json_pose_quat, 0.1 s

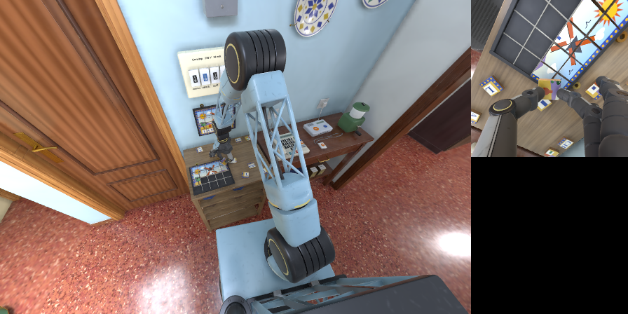R 648 144 78, 0 0 -100, 76 66 0, 22, tips 0 -21 175, 30 95 176, 0 24 178, -30 94 177. Camera 15 189 894, 61 -12 -78, -19 -98 0
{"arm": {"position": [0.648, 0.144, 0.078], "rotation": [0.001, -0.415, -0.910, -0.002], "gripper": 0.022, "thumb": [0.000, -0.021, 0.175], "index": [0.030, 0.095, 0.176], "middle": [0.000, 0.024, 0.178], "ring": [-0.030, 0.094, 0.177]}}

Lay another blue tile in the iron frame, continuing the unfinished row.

{"arm": {"position": [0.613, 0.198, 0.078], "rotation": [0.005, -0.511, -0.859, -0.001], "gripper": 0.007, "thumb": [0.000, -0.014, 0.173], "index": [0.030, 0.095, 0.177], "middle": [0.000, 0.012, 0.174]}}
